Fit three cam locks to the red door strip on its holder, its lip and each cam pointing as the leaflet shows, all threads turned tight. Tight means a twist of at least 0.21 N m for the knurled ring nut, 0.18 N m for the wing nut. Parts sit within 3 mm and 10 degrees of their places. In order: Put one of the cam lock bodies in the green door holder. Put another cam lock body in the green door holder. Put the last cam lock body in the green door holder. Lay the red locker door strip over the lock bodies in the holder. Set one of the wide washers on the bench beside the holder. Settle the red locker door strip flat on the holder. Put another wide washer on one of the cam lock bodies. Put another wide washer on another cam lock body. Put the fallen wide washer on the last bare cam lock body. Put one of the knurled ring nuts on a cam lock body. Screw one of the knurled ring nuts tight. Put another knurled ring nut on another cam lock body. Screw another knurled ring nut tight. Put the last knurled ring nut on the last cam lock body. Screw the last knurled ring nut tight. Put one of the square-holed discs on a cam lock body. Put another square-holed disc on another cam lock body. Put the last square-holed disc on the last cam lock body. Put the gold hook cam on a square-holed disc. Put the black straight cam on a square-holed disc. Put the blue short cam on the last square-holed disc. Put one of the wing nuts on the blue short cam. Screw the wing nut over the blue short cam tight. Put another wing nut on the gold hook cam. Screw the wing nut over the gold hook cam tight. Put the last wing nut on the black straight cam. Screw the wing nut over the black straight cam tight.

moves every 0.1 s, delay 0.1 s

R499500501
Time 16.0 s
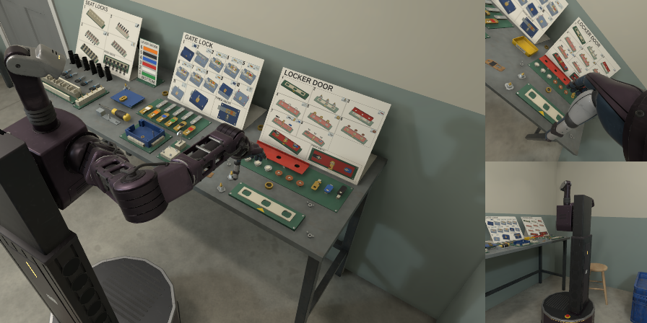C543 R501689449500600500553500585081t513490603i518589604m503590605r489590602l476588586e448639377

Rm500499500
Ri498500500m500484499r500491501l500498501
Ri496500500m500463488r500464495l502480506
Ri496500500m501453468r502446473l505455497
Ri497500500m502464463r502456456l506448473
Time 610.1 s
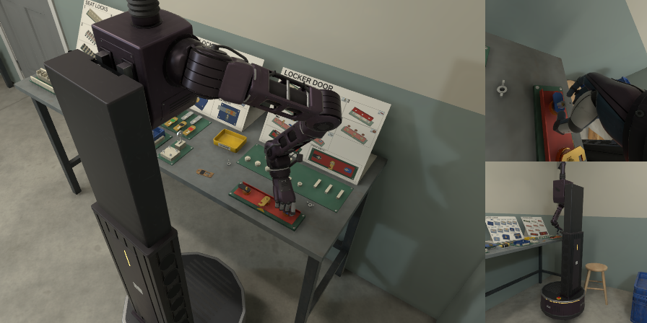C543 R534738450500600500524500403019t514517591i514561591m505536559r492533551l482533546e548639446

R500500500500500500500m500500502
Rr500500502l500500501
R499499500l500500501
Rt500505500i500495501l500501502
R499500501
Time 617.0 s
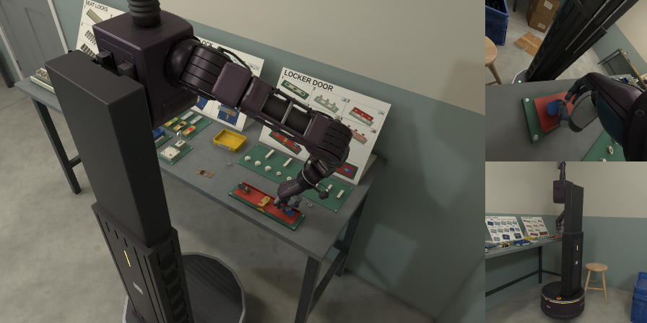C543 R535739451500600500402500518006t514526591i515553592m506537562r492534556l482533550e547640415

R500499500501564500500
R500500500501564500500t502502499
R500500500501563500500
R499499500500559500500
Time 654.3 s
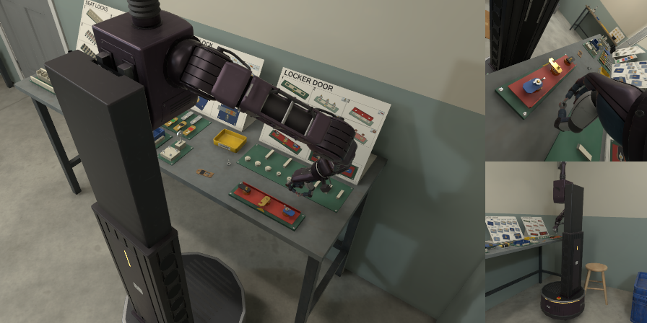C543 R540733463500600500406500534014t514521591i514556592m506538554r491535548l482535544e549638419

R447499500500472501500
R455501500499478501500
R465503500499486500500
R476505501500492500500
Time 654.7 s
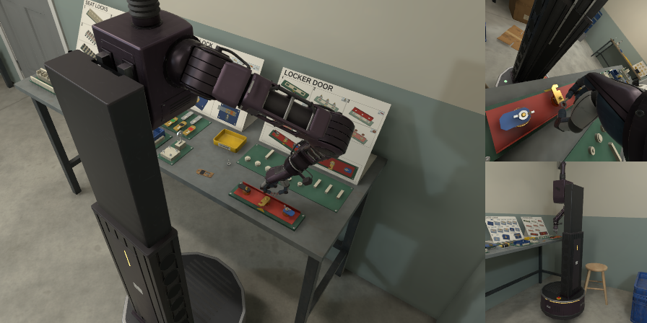C543 R522734463500600500400500504014t514521591i514556592m506538554r491535548l482535544e549639424

R488506501
R494506500
hold
hold
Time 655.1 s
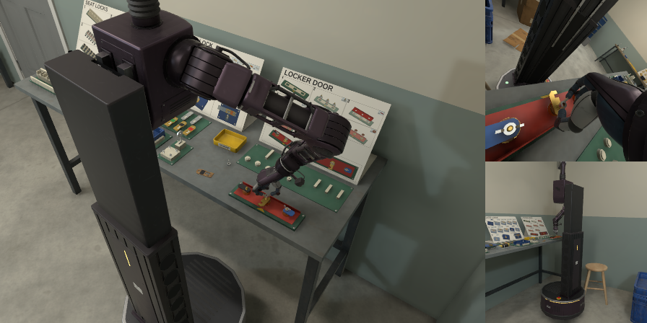C543 R519736463500600500400500501014t514521591i514556592m506538554r491535548l482535544e548641425

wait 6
R500501501
R500502501
R499503501
R499503501
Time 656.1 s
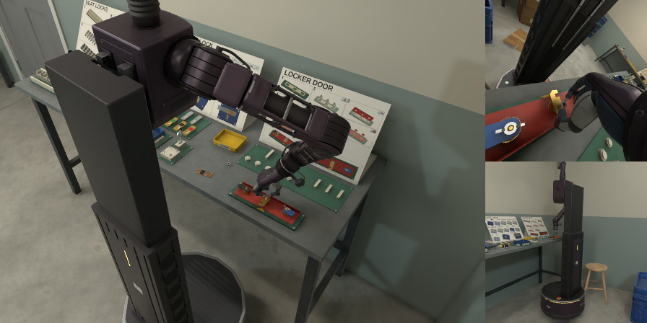C543 R519737463500600500400500501014t514521591i514556592m506538554r491535548l482535544e548641426

R499502501
R499502501
R499502500
R499503500
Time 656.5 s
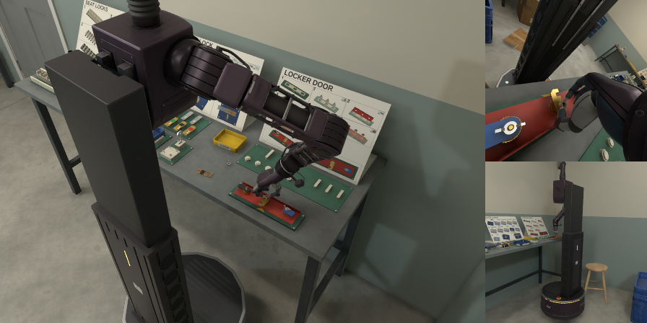C543 R519738463500600500400500501014t514521591i514556592m506538554r491535548l482535544e548642426

hold
hold
hold
R499501501499496500500t500502499i500497499
R498501501499489500500t501500500i500499500
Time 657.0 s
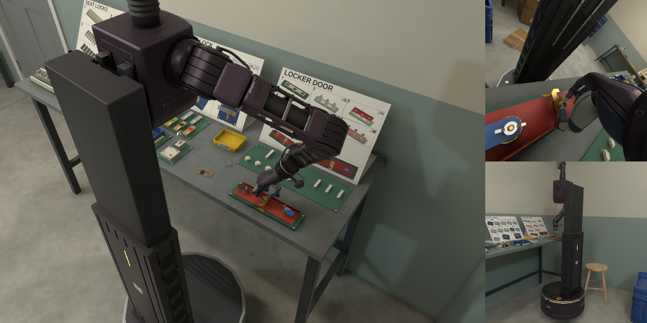C543 R519738463500600500400500501014t514521591i514556592m506538554r491535548l482535544e547642427

R498500501500470500500t500498500i500502500e500500526
R497499500500452500500t499496500i500504500
R498499500500442499500t498496500
R499500500500444499500t499498500i500503500m500500501r500500501l500500501
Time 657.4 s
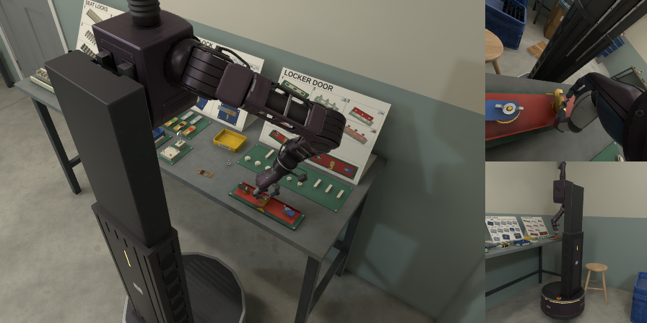C543 R518738463500600500410500455018t514518591i514559592m506538554r491535548l482535544e547643439

R499500500499463499500m500499504r500498502
R499500500499484500500t500501500m500500505r500499505l501498503
Rm500500505l501498503
Rm500500505l500499502
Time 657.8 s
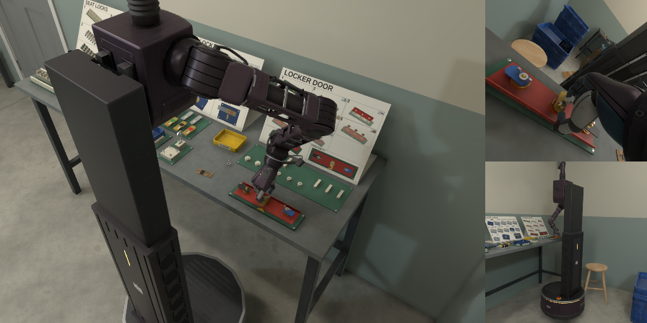C543 R518739463500600500438500422020t514517591i514561592m506537559r491534552l482533547e546643446

R499499500r500500503l500500501
Rt500505500i500495500l500500503
hold
Ri500495500
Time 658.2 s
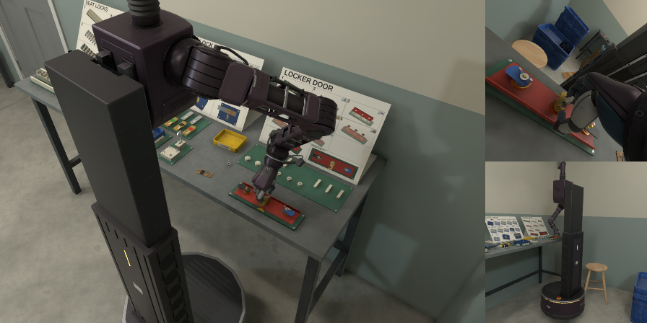C543 R518738463500600500437500422016t514519591i514559592m506537562r491534555l482533549e546643446

Ri501495500
Rt501502500
Rt500498499i500499499
Rt501504498i501494497m500500499r500500499l501500499
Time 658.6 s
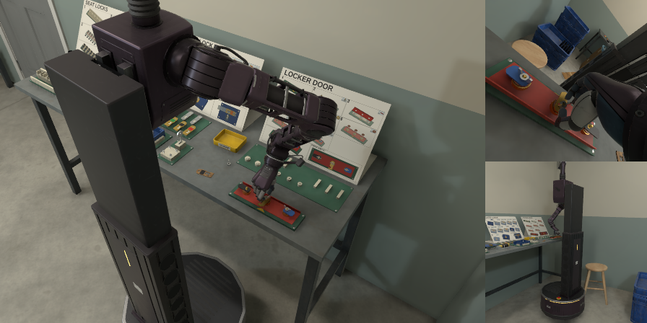C543 R518738463500600500437500422010t514523591i515553592m506537562r491534555l482533550e546643446

Rt500503500i500499500m499500500r501500500l501500500
hold
Rt500503499i500497499
Rt501511495i502489494m500500498r499500498l500500498
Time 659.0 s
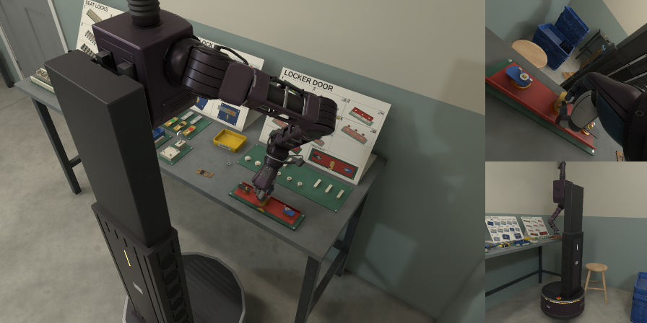C543 R518738463500600500437500422006t514525591i515552591m505537562r492534555l482533550e546643446

R499500500500501500500t500502499i500498499m501500500r499500500l500500499
R499500500500503500500t500498501i499505502m500500501l500500501
R499500500500505500500t500495503l500500501
R499500501500518499500
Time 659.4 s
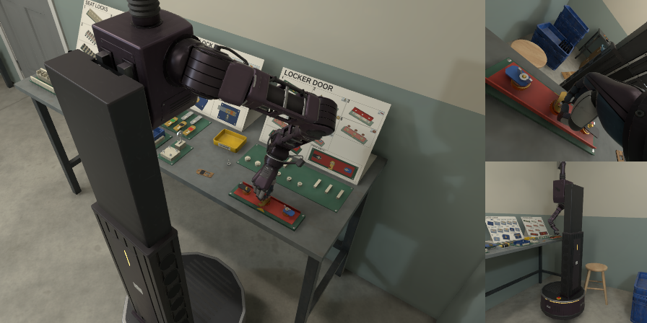C543 R518738463500600500435500424002t515529589i515550590m505537562r491534555l482533550e546643445

R499500501500538499500
R499500501500554500500
R500499500501561500500t500500499
R500499501501562500500t500501499
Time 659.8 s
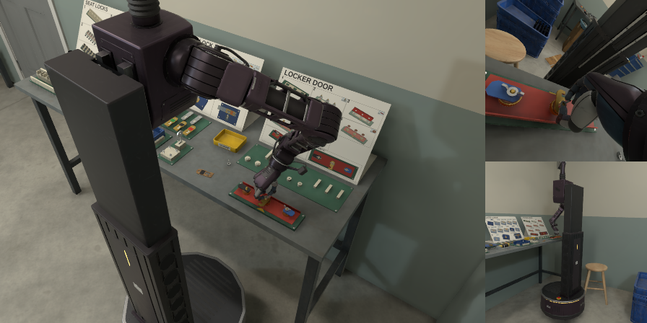C543 R518739463500600499405500468007t514526591i515553591m505537562r491534555l482533550e547643432

R501499501500562500500e501492456
R500499501500562500500
R500499501501562500500t501502500i500499501
R500500500501561500500i500499500
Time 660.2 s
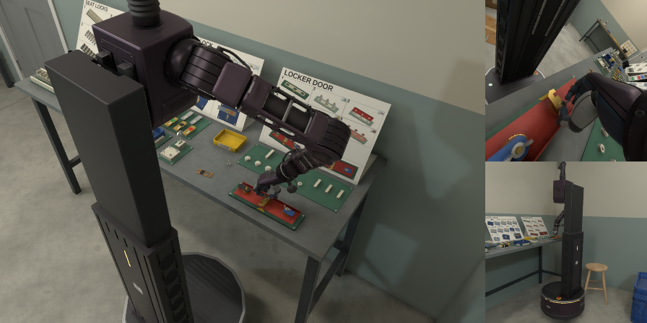C543 R519739463500600499414501551007t514526591i515553591m505537562r491534555l482533550e547640416

R500499500501561500500t501505498i500496498m500500499r500500499l500500499
R500499500501561500500t501508497i501493497m500500497r500500497l501500498
R499499501501561500500
R499499500500562500500t501505498i501496498m500500497l501500498
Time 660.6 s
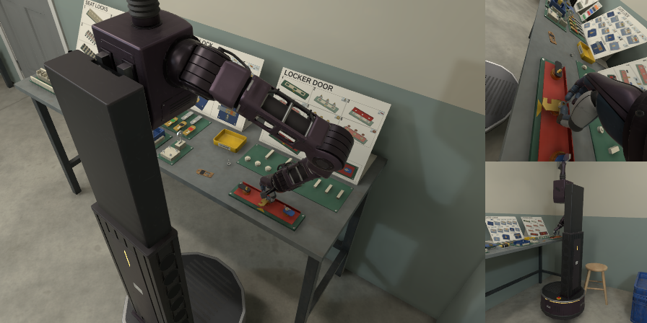C543 R520739463499600500480500598003t514527590i515550591m505537560r491534553l482533549e545640410

R499500500500561500500t501504498i500499499m500500497r500500498l501500498e486521495
R499500500500562500500t502503499i500501500r500500498
R499500500500561499500t501501499m500500497l500500498
R498500499500548499500i500502501m500500499r500501499l500501499e484524507
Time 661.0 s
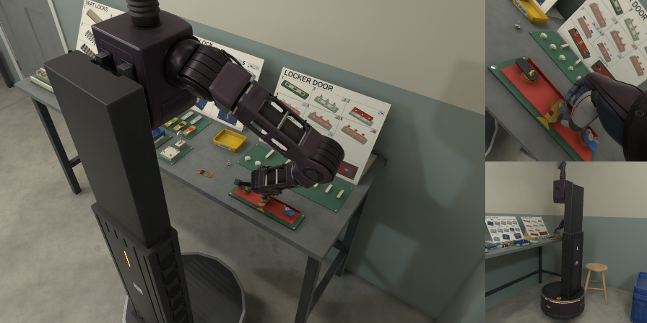C543 R520738462499600500561500580003t513528590i515550590m505537557r492533551l483533547e539649409

R498500500500526499500m500500501r500501500
R499500502500496500500t501500500m500500502r500501501l500500501
R500500503500467500500t501499500m500500503r500500502l500500502
R500498503500447500500
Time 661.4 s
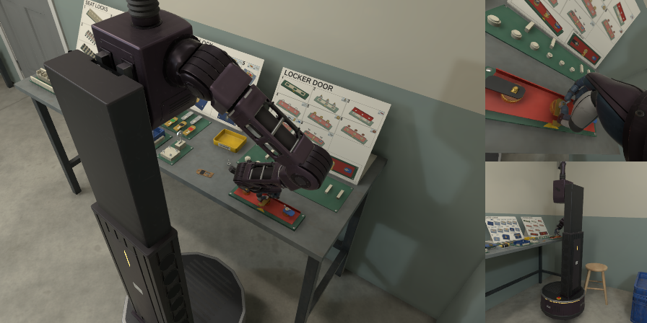C543 R520739462499600501577500564004t513527590i515551591m505537557r492534551l482533546e538650409

R499496502500438500500t501499500i499501500m500500505r500500504l500499503e520469496
R498495502500437500500r500499502e519471502
R499497501499457500500m500500502r500500502l500500501
R499498500m500500501r500500501l500500501
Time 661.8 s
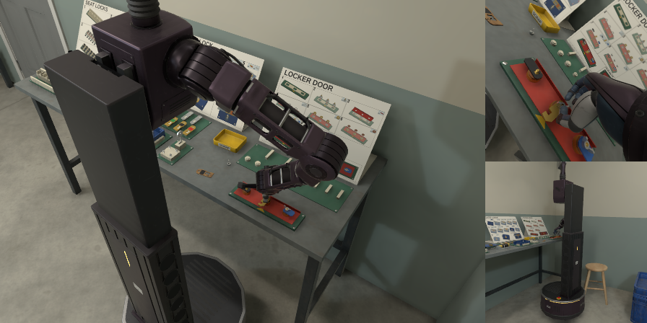C543 R519737463500600500508500600005t515526590i515552591m505536562r492534555l482532549e545640409

hold
hold
hold
R499498501500482500500
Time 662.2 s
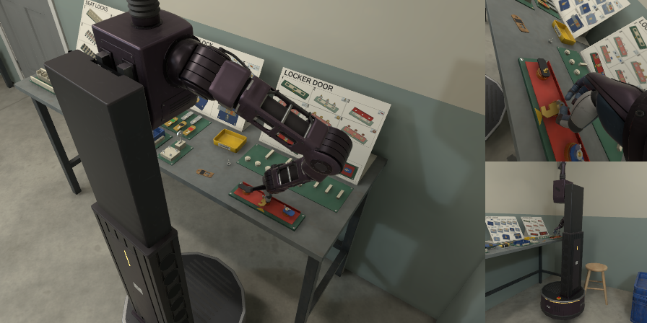C543 R519737463500600500500500600006t515526590i515553591m505536562r492534555l482532550e545639409

R498497502501463500500
R499496502501448500500
R498496501500441500500
R498497501499436499500
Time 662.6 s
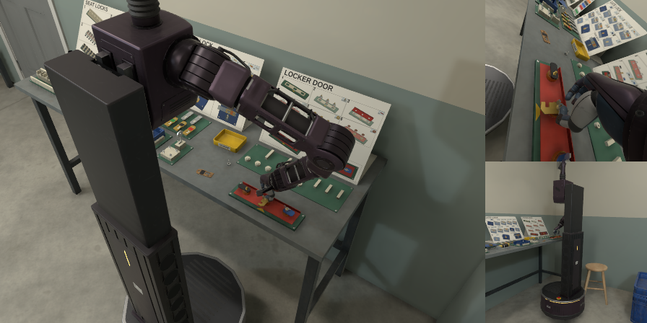C543 R519736463500600501450499587006t515526590i515553591m505536563r492534555l482532550e547637412

R498498501499435499500
R499499501499435500500
R498500500499435501500
R498500500499435500500
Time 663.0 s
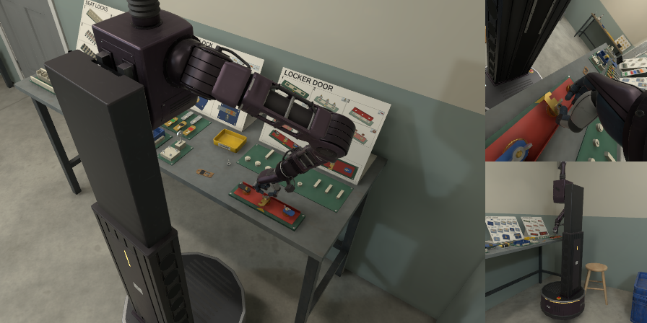C543 R519736463500600501401500516006t515526590i515553591m505536563r492534555l482532550e549638427

R499500500500435500500
R499501500500436499500
R499503499499440499500
R499506500499459499500
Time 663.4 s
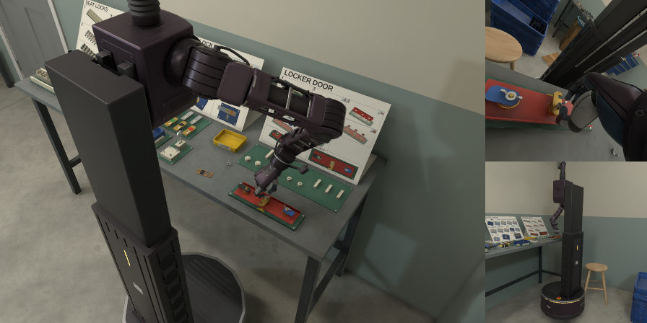C543 R518736463500600501424500434006t515526590i515553591m505536563r492534555l482532550e548640445

R499507500499481500500
R499506500
hold
hold
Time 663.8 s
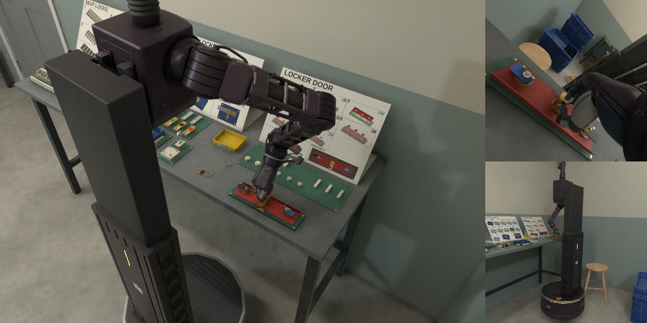C543 R518738463500600500444500417006t515526590i515553591m505536563r492534555l482532550e546642449

hold
hold
R498499501500524499500
R498499501500549499500
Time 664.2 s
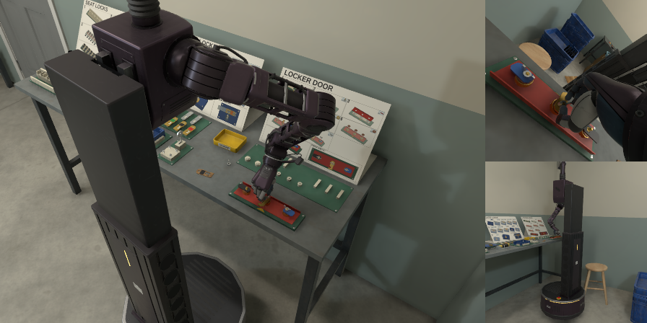C543 R518738463500600500442500418006t515526590i515553591m505536563r492534555l482532550e546642447

R500500500500562500500
R501500500501564500500
R501500501500565500500t500501500
R500499501500565500500
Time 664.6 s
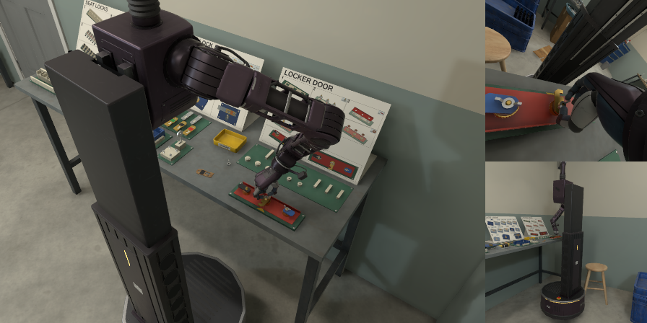C543 R518738463500600500401500487006t514526590i515553591m505536563r492534555l482532550e548641429

R501499501500565500500
R501500500501565500500
R501500499501565500500i500499500
R500499499501565500500t502502500
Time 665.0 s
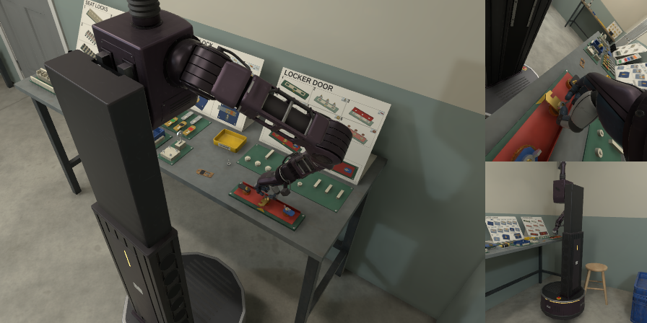C543 R519739464500600500427500569006t513526590i515553591m505536563r492534555l482532550e546639413

R499499499500565500500
R499499499500565500500i500498500
R499500499500565500500
R498500499500565500500i500499500
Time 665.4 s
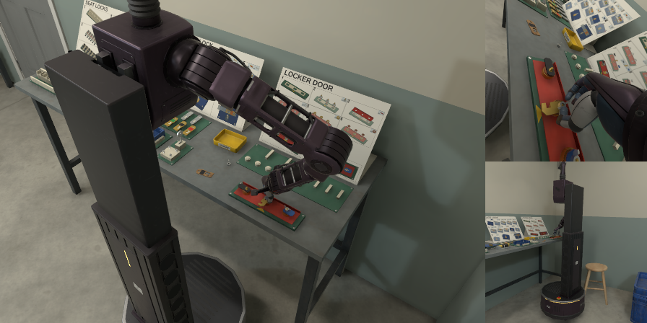C543 R520738463499600500507500600006t514526591i515552592m505536563r492534555l482532550e543642407

R498500499500565500500e480529501
R497500499500561499500t503502500i500500499
R497500500499540499500
R497500500499513499500t503502499
